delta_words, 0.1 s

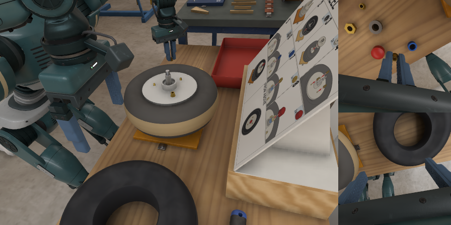R -144 263 302, 0 100 -1, -30 -1 -95, 110. L -36 426 819, 0 100 0, -91 0 -41, 10. Base. Camera 529, -7 65 76, 100 10 0

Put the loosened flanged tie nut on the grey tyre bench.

R right 0 L down 34 away 1 cw 9 close 10 B500500500
